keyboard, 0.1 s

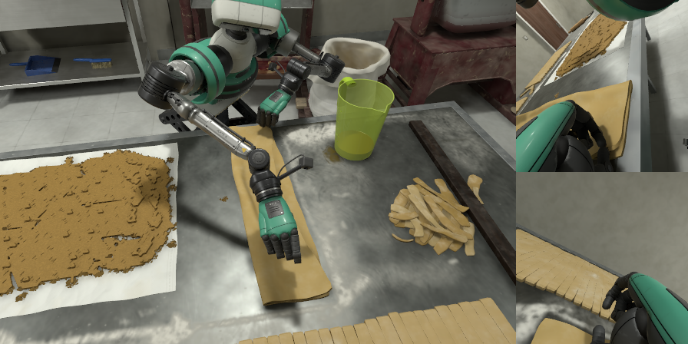R 79 683 438, 28 88 -38, 9 -42 -90, 13, tips 17 27 107, 17 66 108, 7 43 74, -10 40 66, -22 39 59. L 25 767 1014, -9 99 -9, 74 13 66, 0, tips 17 -35 108, 19 -50 108, 6 -43 74, -10 -40 66, -21 -39 59. Camera 783, 0 70 72, 100 1 0

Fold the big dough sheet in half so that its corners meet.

L> r8 s1 thumb 0 -3 -2 index 1 3 -2
